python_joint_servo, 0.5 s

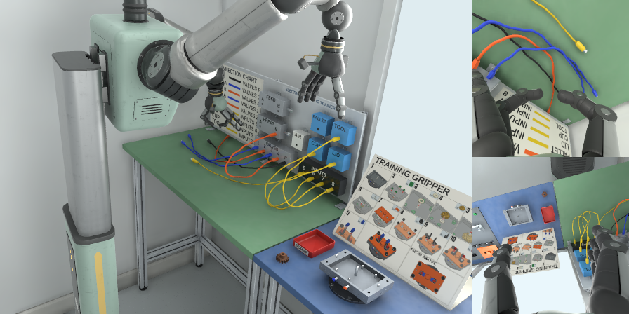R joints 151 44 -136 108 -80 38 51, 479 -312 1336, 0 0 -100, 0 100 0, 126, tips 0 -75 145, 23 74 147, 0 74 147, -23 74 147. L joints 95 59 -115 106 -67 -10 95, 500 360 1020, 10 6 -99, -76 65 -4, 21, tips 0 20 129, 23 -102 130, 0 -18 131, -23 -103 129. Torso joints 913. Base. Camera -312 -1207 1707, 46 78 -42, 88 -48 6
right.servo_j([2.632, 0.764, -2.371, 1.890, -1.402, 0.669, 0.882])
right.gripper.move(0.126)
right.move_thumb(0.000, -0.075, 0.145)
right.move_index(0.023, 0.074, 0.147)
right.move_middle(0.000, 0.074, 0.147)
right.move_ring(-0.023, 0.074, 0.147)
left.servo_j([1.658, 1.036, -2.011, 1.852, -1.175, -0.177, 1.659])
left.gripper.move(0.021)
left.move_thumb(0.000, 0.020, 0.129)
left.move_index(0.023, -0.102, 0.130)
left.move_middle(0.000, -0.018, 0.131)
left.move_ring(-0.023, -0.103, 0.129)
torso.move(0.913)
base.move(0.000, 0.000, 0.000)

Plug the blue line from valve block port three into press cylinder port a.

right.servo_j([2.635, 0.760, -2.371, 1.885, -1.406, 0.674, 0.878])
left.servo_j([1.593, 1.234, -2.079, 1.724, -1.044, -0.165, 1.730])
left.gripper.move(0.020)
left.move_thumb(0.000, 0.020, 0.128)
left.move_middle(0.000, -0.018, 0.130)
torso.move(0.911)
